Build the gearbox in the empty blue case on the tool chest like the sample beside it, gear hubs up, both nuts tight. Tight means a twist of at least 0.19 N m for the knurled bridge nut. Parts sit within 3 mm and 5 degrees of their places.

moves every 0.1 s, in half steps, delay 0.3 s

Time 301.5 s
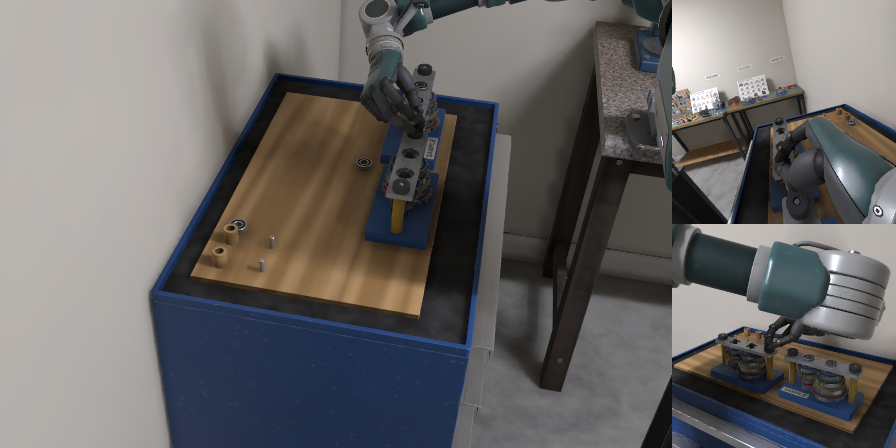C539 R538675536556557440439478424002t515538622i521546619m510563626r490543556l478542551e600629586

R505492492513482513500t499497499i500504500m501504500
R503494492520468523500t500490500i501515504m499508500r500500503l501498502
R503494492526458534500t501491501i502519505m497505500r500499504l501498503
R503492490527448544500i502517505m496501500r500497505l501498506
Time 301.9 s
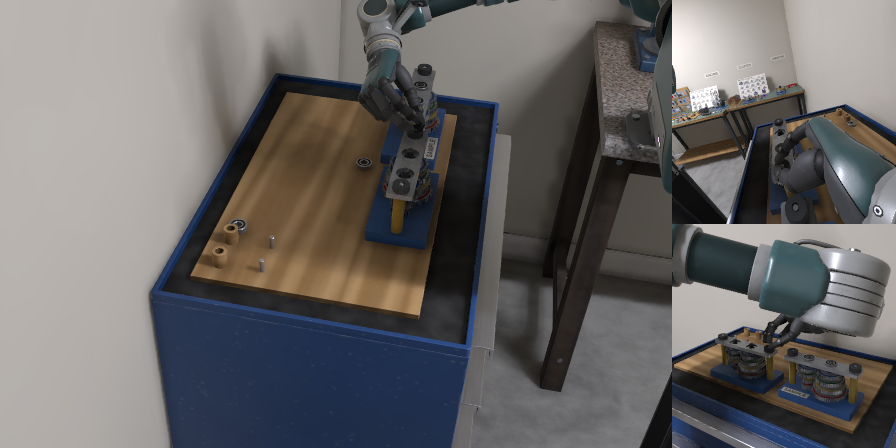C539 R538675535556559442441479422007t514533623i521545619m512565625r490542556l478542551e600628587

R505492490525444548500t501498501i502511503m496498500r500499506
R507492490519440549500m497498500l500499503
R509494493513438551500r500501503l500500502e490484499
R508496495505434550500i500501500m499499500r500500502l500500502e496484502
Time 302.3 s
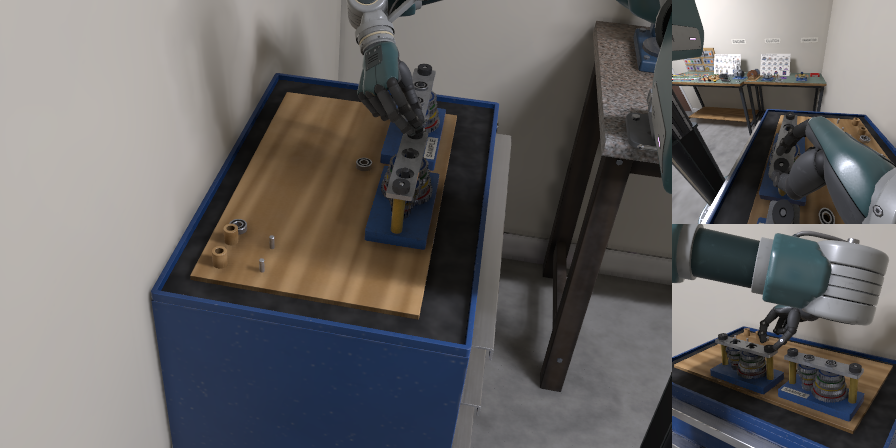C539 R538674535552579469470484406028t514524624i523563624m510572625r490541560l479540554e595625586

R508498497499432548500i500501500r500500502
R508498497493430542500
R508498499490426533500
R504500498491420521500
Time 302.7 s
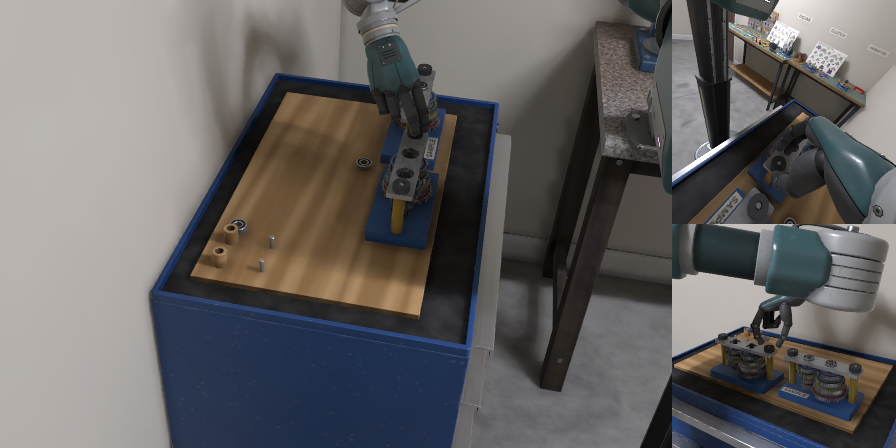C539 R538674535530595495512491401030t514524624i524568625m507570625r490540564l479539558e593622586

R502500496495416510500e453504477
R500500494500414502500e444492472
R500500496500414500500e440464472
R500502498500416498500e446446474
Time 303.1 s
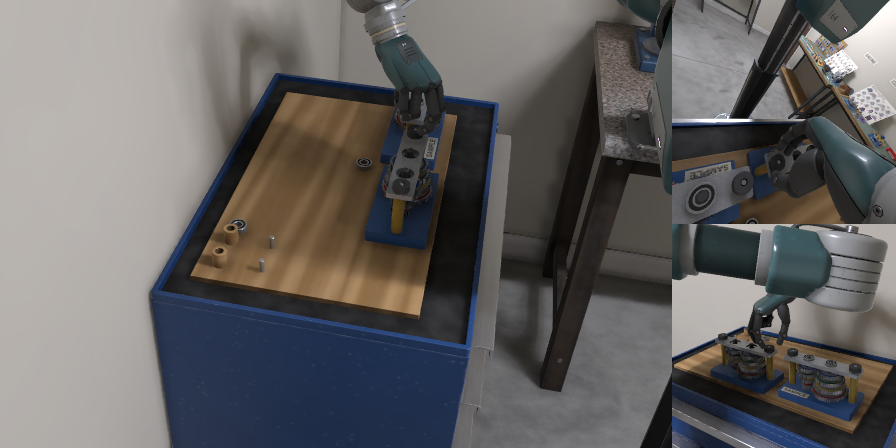C539 R539674535502600498567497426030t514524624i524569625m506569625r490540566l479539559e591622584

R502500498502422498500e452436475
R504500498502436500500e461440477
R502500498500456500500
R502506498500486500500
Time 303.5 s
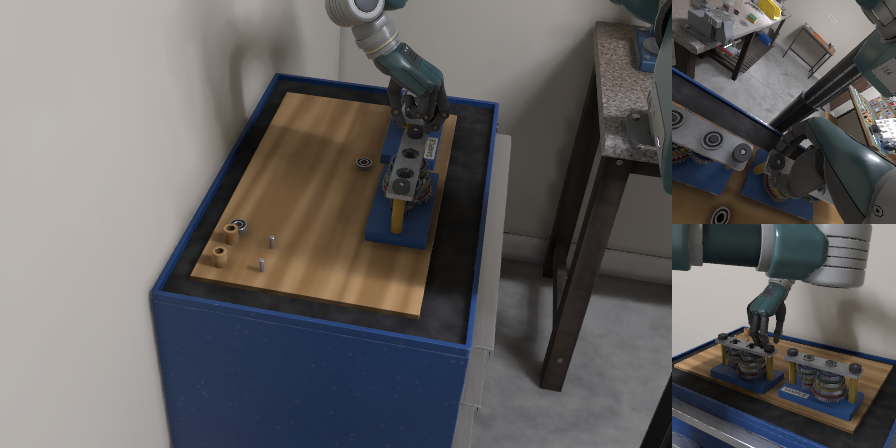C539 R538675535501600498596498471030t514524624i524569625m506569625r490540566l479539559e579616579

R502512498500508500500
R502508498500512500500
R502502498
hold
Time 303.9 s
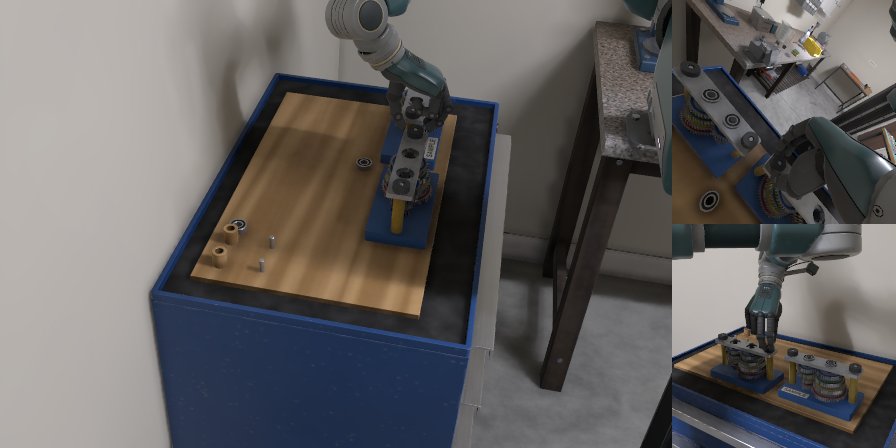C539 R538676535502600500599498511030t514524624i524569625m506569625r490540566l479539559e574609576

hold
R503502492
R503504490t501502500i500498500m500497500
R501502490t501504500i500496500m500495500
Ri500496500m500495500
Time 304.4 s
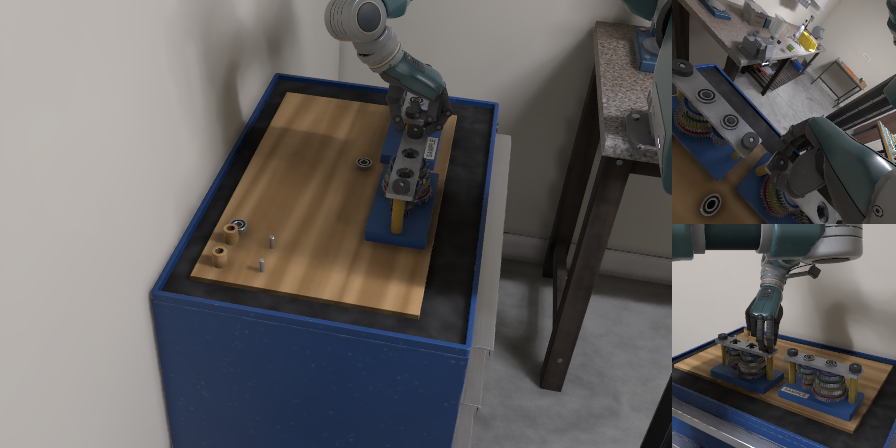C539 R538677535502600499600498506030t514524624i524569625m506569625r490540566l479539559e574610576

Rt500504500i500496500m500495500
Rt500503500i500501500m500499500
Rt500503500i500501500
Rt500505499i499497499m500496498r500500499
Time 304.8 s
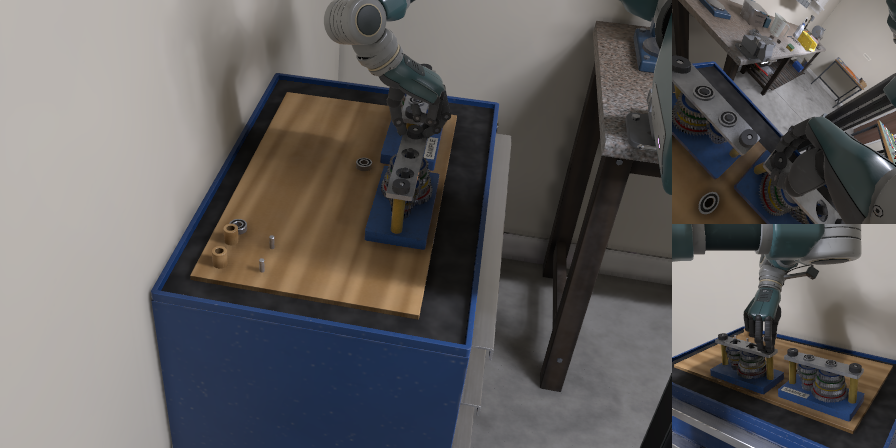C539 R538677534502600499600498506024t515527624i524566625m506566625r490540566l479539559e574610576

Rt501512497i499492498m499492497r500500497l500500498
R502500498500502500500t502518494i499489497m499489495l501500497
R502498498500512500500r500500497
R502498498500524500500t502518494m500490496r500500497l501501497
R502500498500548500500r500500497
R504500496500570500500r500500497l500500498e525476520
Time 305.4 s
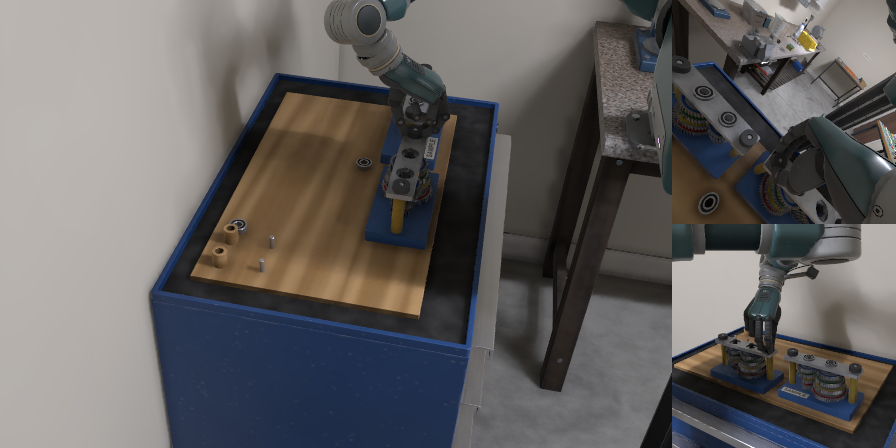C539 R538677534502600499600498505019t515530624i524564625m506563625r490540564l479539558e574610576

R504500496500582502500m500489496r500500497l500500498
R504498498500584502500t507518494l500500498
R504500498498584500500e558504534
R504500498498578500500t510518495i497491498m499492497r500501498l500501498
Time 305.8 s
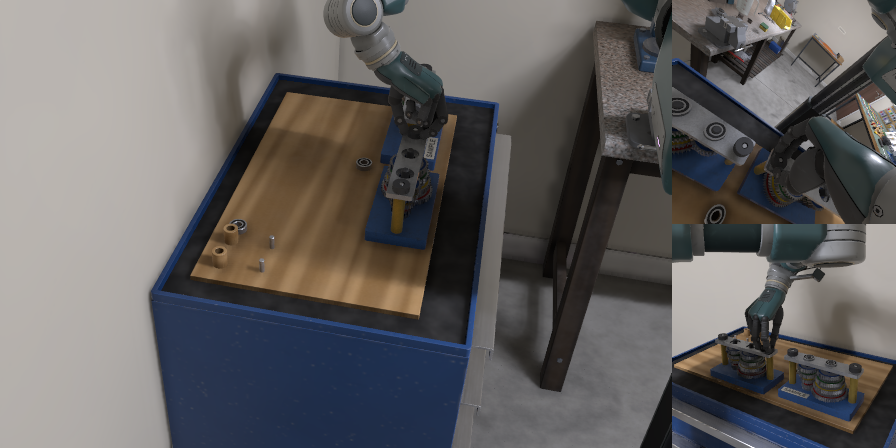C539 R538677534502600499596497474018t512530624i525563625m506563625r490540560l479540555e577609578

R504500500500552500500
Rt512517495i498490497
Rt514517495i498489496r499501499l500501499
R508500501
